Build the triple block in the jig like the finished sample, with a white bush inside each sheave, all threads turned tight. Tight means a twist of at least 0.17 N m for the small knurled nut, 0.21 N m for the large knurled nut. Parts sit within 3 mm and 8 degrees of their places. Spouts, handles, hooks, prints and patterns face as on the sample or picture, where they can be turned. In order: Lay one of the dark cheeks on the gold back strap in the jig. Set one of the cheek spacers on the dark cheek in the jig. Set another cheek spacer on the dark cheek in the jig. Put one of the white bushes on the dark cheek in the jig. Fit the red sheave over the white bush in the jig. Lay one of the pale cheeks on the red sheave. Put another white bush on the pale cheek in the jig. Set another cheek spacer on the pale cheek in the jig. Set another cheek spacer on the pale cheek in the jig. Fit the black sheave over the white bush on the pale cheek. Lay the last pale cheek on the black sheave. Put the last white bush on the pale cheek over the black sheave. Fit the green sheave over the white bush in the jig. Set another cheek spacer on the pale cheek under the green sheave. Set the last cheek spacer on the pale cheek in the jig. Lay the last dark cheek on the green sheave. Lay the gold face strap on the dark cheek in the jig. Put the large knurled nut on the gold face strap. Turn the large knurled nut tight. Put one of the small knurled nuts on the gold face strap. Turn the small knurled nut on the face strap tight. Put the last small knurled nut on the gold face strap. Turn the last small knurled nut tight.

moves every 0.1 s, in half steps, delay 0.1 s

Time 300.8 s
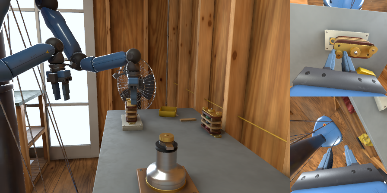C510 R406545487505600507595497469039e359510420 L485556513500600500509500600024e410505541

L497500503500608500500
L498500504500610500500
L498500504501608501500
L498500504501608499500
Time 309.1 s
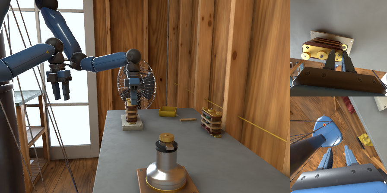C510 R406545487505600507595497469039e359510420 L485556513500600500504500400025e411505541

L499498501500514500500
L499498499500458500500
L499500499500412500500
L500500500500394500500
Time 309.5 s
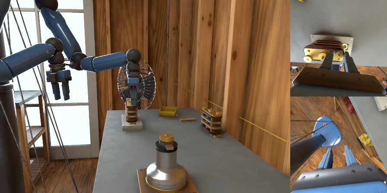C510 R406545487505600507595497469039e359510420 L485556513500600500510500400034e411505541

L500500500500392500500
L500500500500392500500
L500500500500392500500
L499500501500390500500
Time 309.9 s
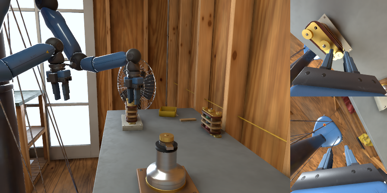C510 R406545487505600507595497469039e359510420 L485556513500600500580500440034e411505541

L499500501500390500500
L500500500500392500500
L500498500500392500500
L500498500500392500500
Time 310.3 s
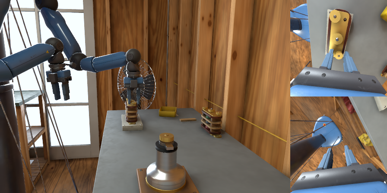C510 R406545487505600507595497469039e359510420 L485556513500600500598500520034e410505542

L499500499500392500500
L499500499500390500500
L500500500500390500500
L500500500499392501500
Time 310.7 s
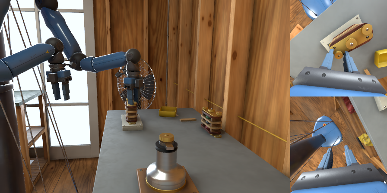C510 R406545487505600507595497469039e359510420 L485556513500600500551500586034e410505541

L500500500499392501500
L500498500500392500500
L500498500500392500500
L499500501500392500500
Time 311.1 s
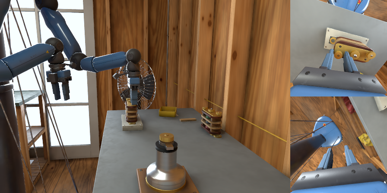C510 R406545487505600507595497469039e359510420 L485556513500600500471500596034e411505541

L499500501500392500500
L500500500500390500500
L500500500500390500500
L500498500500392500500
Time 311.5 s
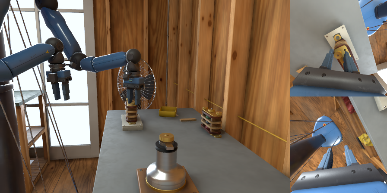C510 R406545487505600507595497469039e359510420 L485556513500600500405500533034e411505541

L500498500500392500500
L500500500500392500500
L500500500500390500485
L500500500500390500500
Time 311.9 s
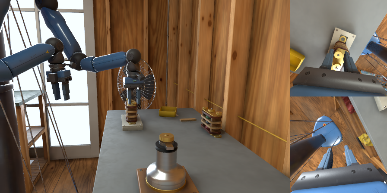C510 R406545487505600507595497469039e359510420 L485556513500600500408500461034e411505541

L500498500500400500500
L500498500500438500500
L500498500501478499500
hold
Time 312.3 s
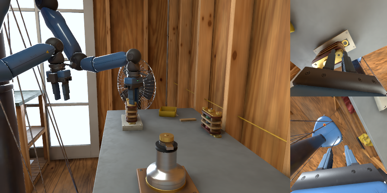C510 R406545487505600507595497469039e359510420 L485556513500600500445500416024e411505541

L500498500500500500494
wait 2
L500500500500544500500
L500500500500588500500
L500500500500602500500
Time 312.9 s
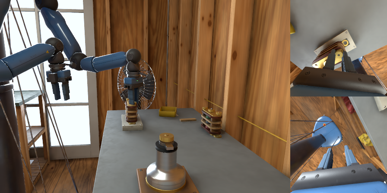C510 R406545487505600507595497469039e359510420 L485556513500600500428500431024e411505541

L500500500500602500500
L499500499500600500500
L497500500500600500500
L497500500500602500500
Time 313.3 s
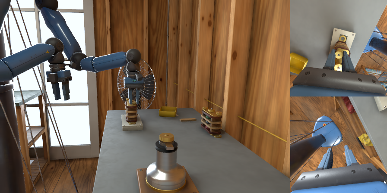C510 R406545487505600507595497469039e359510420 L485556513500600500400500501024e410505541

L497500500499602501500
L497500500500602503500
L499500501501602501500
L497500500500602500500
